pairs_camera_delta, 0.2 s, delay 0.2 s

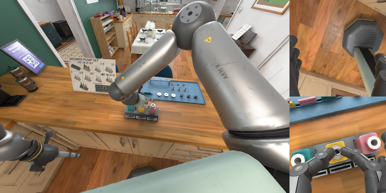R -21 38 648, 21 16 96, 95 19 -24, 7, tips 0 -13 144, 23 78 145, 0 11 146, -23 81 144. L -405 305 465, 0 67 75, 98 -16 15, 126, tips 0 76 145, 23 -74 147, 0 -74 147, -23 -74 147. Base. Camera 1589, 0 -67 -75

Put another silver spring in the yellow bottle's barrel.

R: position x=-1 y=+7 z=+6 grip=-7 thumb thumb_x=+0 thumb_y=+6 thumb_z=-2 index index_x=+0 index_y=+0 index_z=+0 middle middle_x=+0 middle_y=-11 middle_z=-5 ring ring_x=+0 ring_y=+0 ring_z=+0 | L: position x=+0 y=+0 z=+0 | base forward=+0 left=+0 turn_left=+0.0
